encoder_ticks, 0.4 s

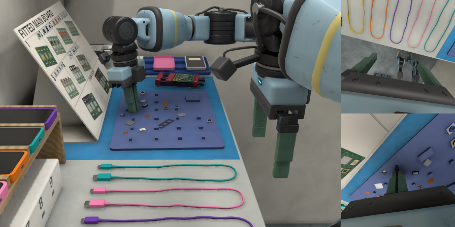R joints 117 25 -80 58 89 -99 62, 638 -220 19, -12 5 -99, -49 -87 1, 4. L joints 137 54 -83 124 109 -101 72, 404 226 142, 0 0 -100, 0 -100 0, 110. Torso joints 339. Base. Camera 572 722 426, -3 -91 -41, -100 4 0
3383,2338,1143,2711,3055,916,2754,4,3605,2661,1108,3459,3284,900,2873,110,339,0,0,2048

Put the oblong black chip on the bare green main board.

3389,2306,1137,2638,3038,894,2492,7,3605,2660,1107,3457,3284,900,2872,110,339,0,0,2048
